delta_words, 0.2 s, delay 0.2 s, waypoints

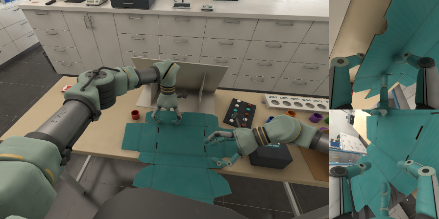R 173 523 310, -81 58 8, 56 81 -18, 66, tips 0 -41 143, 36 20 144, -36 21 144. L 12 568 480, -1 97 -24, 82 -13 -55, 45, tips 0 30 133, 27 -15 133, -26 -15 132. Base. Camera 610, 0 72 70, 100 0 0

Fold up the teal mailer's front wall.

R left 43 down 8 away 42 tipnear 17 cw 9 tipleft 1 close 1t500501500i500500500m500500500 L down 1 open 1t500501500i500500499m500500500 B500500500
